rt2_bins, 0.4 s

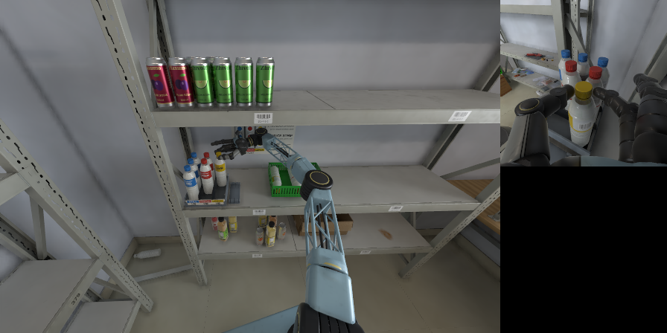R 898 118 1151, -17 96 -22, 99 17 0, 33, tips 0 -29 175, 30 96 176, 0 27 177, -30 101 174. Base. Head -15 34. Camera 26 180 1648, 80 -22 -56, -27 -96 0

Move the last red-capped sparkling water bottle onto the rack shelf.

0 128 128 128 128 128 128 193 128 127 129 128 143 117 128 130 129 128 140 118 128 128 128 128 128
